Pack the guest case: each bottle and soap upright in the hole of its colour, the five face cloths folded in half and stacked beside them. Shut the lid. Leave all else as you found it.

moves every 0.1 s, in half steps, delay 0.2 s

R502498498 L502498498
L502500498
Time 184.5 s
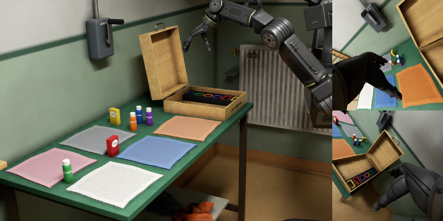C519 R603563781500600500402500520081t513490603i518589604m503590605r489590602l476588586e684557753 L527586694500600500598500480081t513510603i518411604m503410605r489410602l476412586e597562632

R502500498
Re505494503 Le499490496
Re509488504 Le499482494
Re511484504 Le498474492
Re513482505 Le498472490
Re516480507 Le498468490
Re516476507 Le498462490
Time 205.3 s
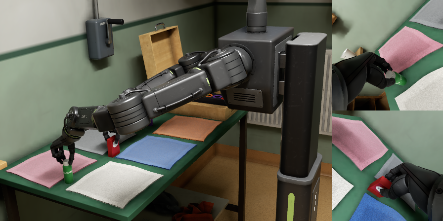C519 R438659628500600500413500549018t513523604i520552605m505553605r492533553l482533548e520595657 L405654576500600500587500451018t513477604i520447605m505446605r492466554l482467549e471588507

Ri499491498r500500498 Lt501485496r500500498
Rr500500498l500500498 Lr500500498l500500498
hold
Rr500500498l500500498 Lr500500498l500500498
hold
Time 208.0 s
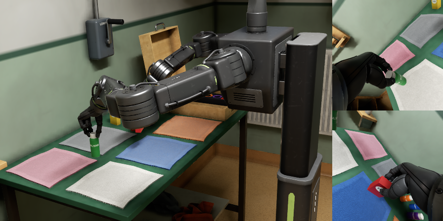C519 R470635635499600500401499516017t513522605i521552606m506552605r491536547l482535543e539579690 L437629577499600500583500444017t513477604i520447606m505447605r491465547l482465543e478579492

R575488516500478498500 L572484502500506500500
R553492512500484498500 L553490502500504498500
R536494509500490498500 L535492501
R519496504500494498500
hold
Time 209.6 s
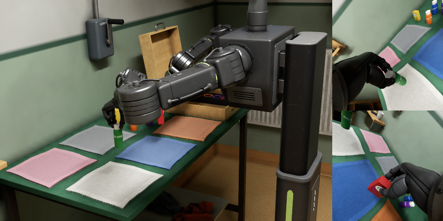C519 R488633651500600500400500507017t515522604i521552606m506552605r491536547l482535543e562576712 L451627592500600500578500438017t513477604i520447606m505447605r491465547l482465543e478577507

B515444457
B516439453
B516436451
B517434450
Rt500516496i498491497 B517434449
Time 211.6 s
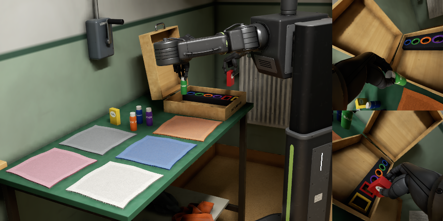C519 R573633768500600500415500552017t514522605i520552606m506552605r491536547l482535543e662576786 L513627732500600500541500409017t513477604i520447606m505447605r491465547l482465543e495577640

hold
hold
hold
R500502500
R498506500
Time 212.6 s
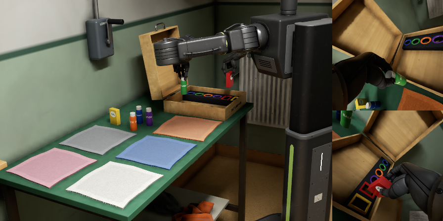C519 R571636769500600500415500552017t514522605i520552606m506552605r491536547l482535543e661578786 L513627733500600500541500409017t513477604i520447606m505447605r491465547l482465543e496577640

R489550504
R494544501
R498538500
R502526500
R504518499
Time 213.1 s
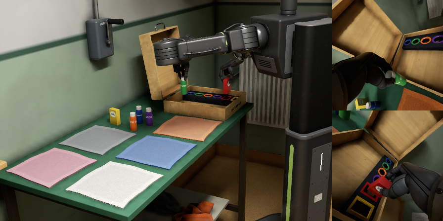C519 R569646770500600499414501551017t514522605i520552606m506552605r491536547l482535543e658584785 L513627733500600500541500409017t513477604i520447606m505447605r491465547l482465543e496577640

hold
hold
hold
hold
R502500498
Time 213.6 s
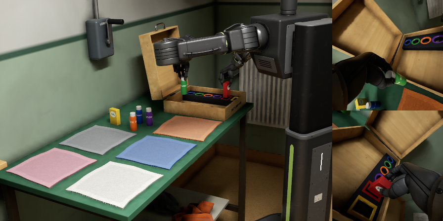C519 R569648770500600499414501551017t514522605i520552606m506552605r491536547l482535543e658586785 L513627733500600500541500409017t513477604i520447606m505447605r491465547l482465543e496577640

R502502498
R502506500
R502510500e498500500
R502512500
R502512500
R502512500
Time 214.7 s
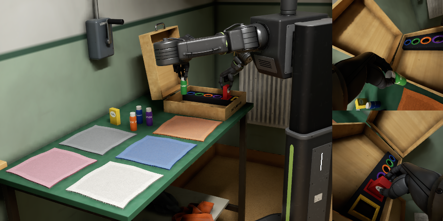C519 R569653770500600499414501551017t514523605i521552606m505553606r491536547l482535543e658588784 L513627733500600500541500409017t513477604i520447606m505447605r491465547l482465543e496577640

R502514500
R502514500
R502514500
R502512500
R502510498
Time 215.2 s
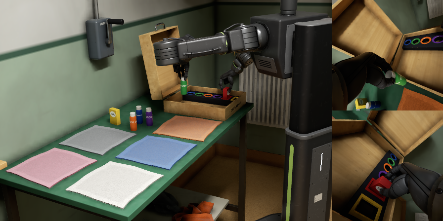C519 R569656770500600499414501551017t514523605i521552606m505553606r491536547l482535543e657590784 L513627733500600500541500409017t513477604i520447606m505447605r491465547l482465543e496577640

hold
hold
R504500499
hold
hold
Rt501515495
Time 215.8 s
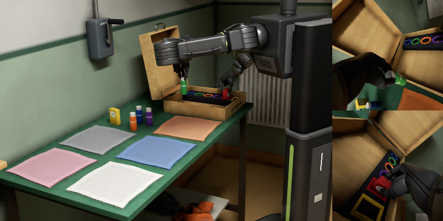C519 R569658770500600499414501551018t514522605i521552606m505553606r491536547l482535543e657591783 L513627733500600500541500409017t513477604i520447606m505447605r491465547l482465543e496577640

Rt501507498i499496499m500497499
Rt500499500i500501500m500501500
R502500500
Rt500499500i500502500m500502500
Rt500498500i500502500m500502500
Rt500497500i500503500m500503500
Rt500492500i500510500m500509500r500500501l500498502
Rt499494500m500509500r500498505l500498504
Rt499497500i499507500r500499504l500499503
Rr500498506l501500502
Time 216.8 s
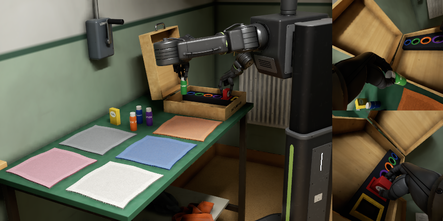C519 R569658770500600499414501551032t514516605i521560606m505560606r491536547l482534544e657591783 L513627733500600500541500409017t513477604i520447606m505447605r491465547l482465543e496577640

Rl501500501
Rr500499504l501500501
Rr500500502l500500501
Rl500500501
Rl500500501
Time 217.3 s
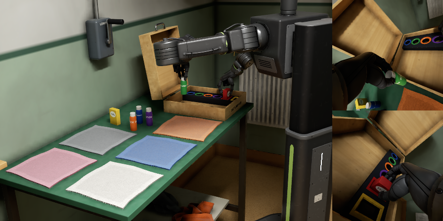C519 R569658770500600499414501551038t513514605i520564606m505565606r491534555l482533548e657591783 L513627733500600500541500409017t513477604i520447606m505447605r491465547l482465543e496577640

Rl500500501
Rl500500501
Rl500500501
Rl501500501
R504492499
R504484499l501500501
R502466500l500500501
R502450500e502468508 L504498501
R504430501e506454511 L505498505
R512420508500498500500e516446511 L509500513500502500500
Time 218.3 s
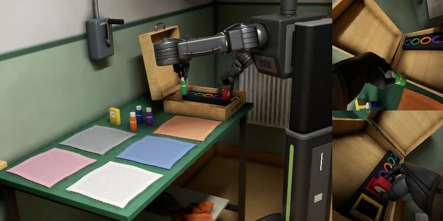C519 R569653770500600499414501551038t513514605i520564606m505565606r491534555l482533550e658588784 L513627733500600500541500409017t513477604i520447606m505447605r491465547l482465543e496577640

R529424523500494500500 L513500526500504500500
R547440540500490500500 L520502541500506500500
R564460553500488500500 L529504562500508500500
R571474561500486500500 L535504575500508500500
R574484565500486500500 L537506584500510502500
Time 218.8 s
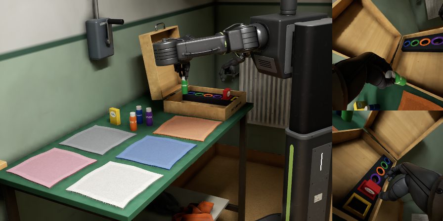C519 R573641774500600499412500548038t513514605i520564606m505565606r491534555l482533550e667579786 L515627738500600500538500408017t513477604i520447606m505447605r491465547l482465543e495579648

R576488564500486500500e583474485 L538506586500510502500
R576488564500486500500e576472483 L538506586502510500500
R576486564500486500500 L537506584502510500500
R574486565500486502500 L537506584502510500500
R574488565502486502500 L537506584502510502500
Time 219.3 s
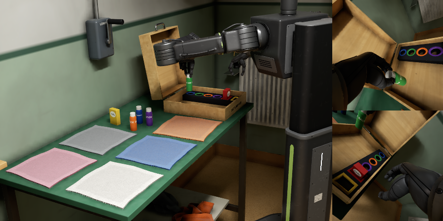C519 R590637789500600499408501538038t513514605i520564606m505565606r491534555l482533550e684573783 L523629757500600499531499405017t513477604i520447606m505447605r491465547l482465543e496583667

R574488565502486500500 L538506586502510500500
R572488563502486500500 L538506586502512500500e529504586
R564490555500486500500 L538506586502512500500
R552492545500488500500 L537510582500510502500
R539494531 L534520579500510502500
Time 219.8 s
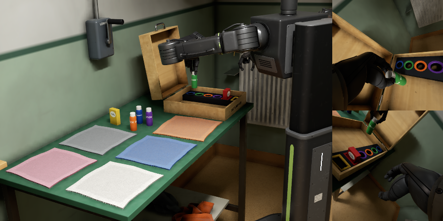C519 R605635802500600500404500529038t513514605i520564606m505565606r491534555l482533550e697571778 L530631775500600500524500403017t513477604i520447606m505447605r491465547l482465543e501585685

R524494520 L530532567502508500500
R514496509502498500500 L519544545502506500500
L511548522
L503540505
L500530498
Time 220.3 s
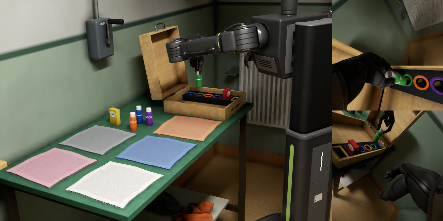C519 R610634807500600500403500525038t513514605i520564606m505565606r491534555l482533550e700571776 L536637788500600499519499402017t513477604i520447606m505447605r491465547l482465543e508588696

hold
hold
hold
hold
hold
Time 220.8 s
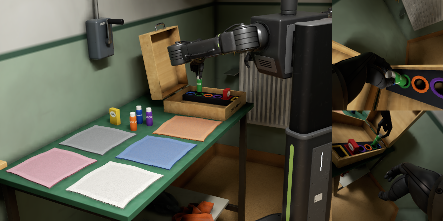C519 R610634807500600500403500525038t513514605i520564606m505565606r491534555l482533550e700571776 L536641788500600500518500402017t513477604i520447606m505447605r491465547l482465543e509591696

hold
R497498496
R497498495 L497500496
R495498495
R497498495
hold
L499498496
hold
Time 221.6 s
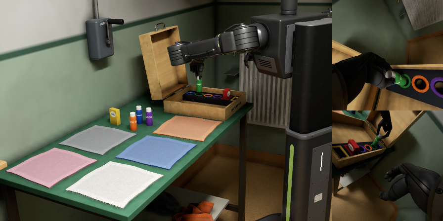C519 R610634807500600500403500525038t513514605i520564606m505565606r491534555l482533550e700571776 L535641788500600500518500402017t513477604i520447606m505447605r491465547l482465543e508591696

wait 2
L502502498
L502506500
L502510500
L500510502
L500512500
L500512500
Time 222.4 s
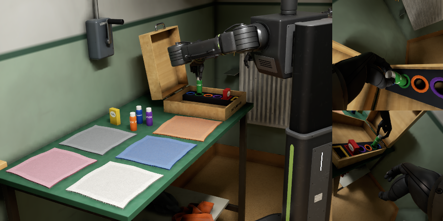C519 R610634807500600500403500525038t513514605i520564606m505565606r491534555l482533550e700571776 L536643789500600500518500402017t513477604i520447606m505447605r491465547l482465543e509591696

L500514498
L500514498
L500514498
L502512498
L501512496
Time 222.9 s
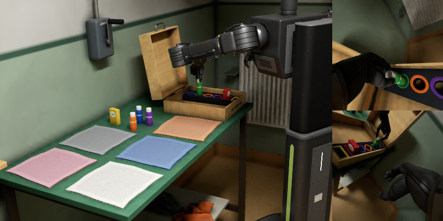C519 R610634807500600500403500525038t513514605i520564606m505565606r491534555l482533550e700571776 L536646789500600500518500402017t513477604i520447606m505447605r491465547l482465543e510593697

L499514496
L499514496
L500514498
L500512498
L502512498
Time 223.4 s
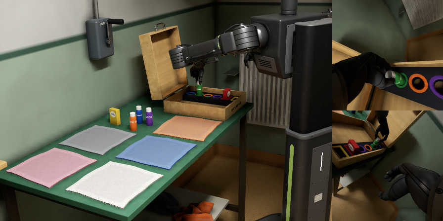C519 R610634807500600500403500525038t513514605i520564606m505565606r491534555l482533550e700571776 L536649789500600500518500402017t513477604i520447606m505447605r491465547l482465543e510595696

L502512498e503500504
L501512496
L499510496
L499508496
hold
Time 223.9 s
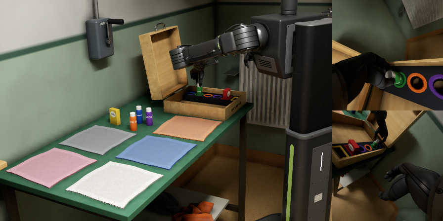C519 R610634807500600500403500525038t513514605i520564606m505565606r491534555l482533550e700571776 L536652789500600500518500402017t513477604i520447606m505447605r491465547l482465543e511595697

hold
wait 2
Lt500491498i500504499m499504499
Lt500499500i500501500m500501500
Lt500501500i500499500m500499500
Lt500501500i499498500m501498500
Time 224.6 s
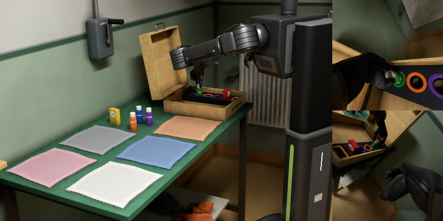C519 R610634807500600500403500525038t513514605i520564606m505565606r491534555l482533550e700571776 L536653789500600500518500402018t513478605i520447606m505446605r491465547l482465543e511595697

Lt500502500i500498500m500498500
Lt500502500i500497500m500497500
Lt500507500i500491500m500493500r500500501l500501502
Lt500505500m500493500r500501505l500501503
hold
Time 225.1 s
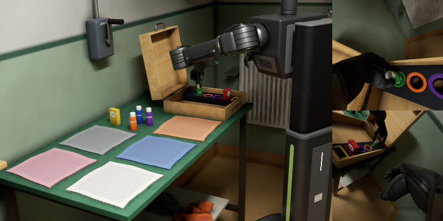C519 R610634807500600500403500525038t513514605i520564606m505565606r491534555l482533550e700571776 L536653789500600500518500402027t513481605i520442606m505442605r491465548l482465543e511595697

Lr500501503l501502503
Lr500500502l501501503
Lr500500502
Li500501500
Lr500500502l500500501
Ll500500501
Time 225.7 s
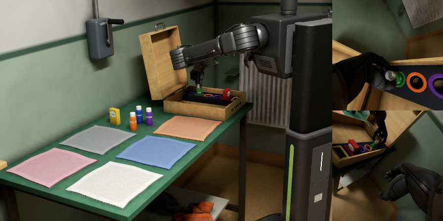C519 R610634807500600500403500525038t513514605i520564606m505565606r491534555l482533550e700571776 L536653789500600500518500402036t513485605i520437606m505437605r491466554l482467549e511595697

Ll500500501
Lr500500501
hold
L500498498
L500492498
L500482498
L500462498
L499444494i500499500m500499500
L491432473500498500500
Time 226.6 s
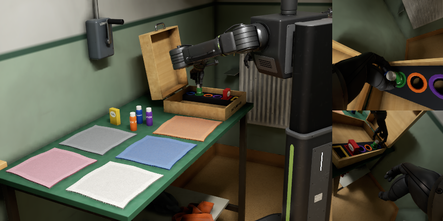C519 R610634807500600500403500525038t513514605i520564606m505565606r491534555l482533550e700571776 L536650789500600500518500402035t513485605i520437606m505437605r491466555l482467550e510594697

L477432447500496500500t500501500m500499500
L464448420500494500500
L453468399500494500500i500499500m500499500e449476410
L449486388500494500500t500501500
L448494382498494500500
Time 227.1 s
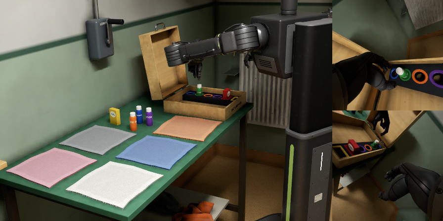C519 R610634807500600500403500525038t513514605i520564606m505565606r491534555l482533550e700571776 L531639778500600501521501402037t513486605i520436606m505436605r491466555l482467550e503589687

L450496382498492498500t500502500i500498500m500499500
L450496382498492498500t500501500
L446496382498492498500t500502500m500498500
L444498383498492500500
L438498386500492500500i500499500
